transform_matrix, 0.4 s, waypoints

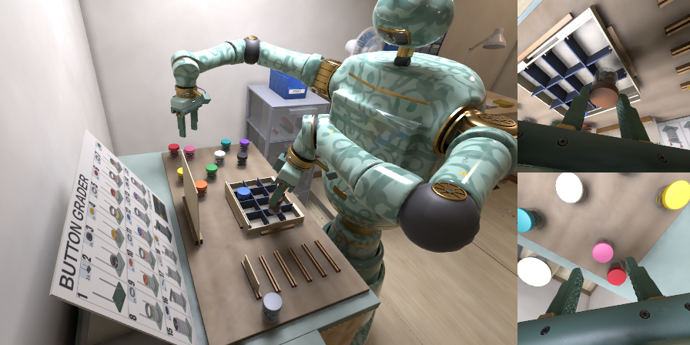R 515 -401 131, 0 0 -100, 76 65 0, 58. L 394 4 110, 20 -24 -95, 76 65 0, 37. Base. Camera 729 470 552, -42 -72 -55, -89 45 9
right matrix: -0.654 0.756 0.002 0.515 0.756 0.654 0.002 -0.401 0.000 0.003 -1.000 0.131; gripper: 0.058
left matrix: -0.621 0.757 0.203 0.394 0.718 0.654 -0.239 0.004 -0.313 -0.002 -0.950 0.110; gripper: 0.037
base: 0.000 0.000 0.000

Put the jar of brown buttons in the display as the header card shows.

right matrix: -0.657 0.754 -0.002 0.515 0.754 0.657 0.009 -0.401 0.008 0.005 -1.000 0.130
left matrix: -0.623 0.757 0.200 0.395 0.722 0.654 -0.227 0.005 -0.303 0.003 -0.953 0.090; gripper: 0.035
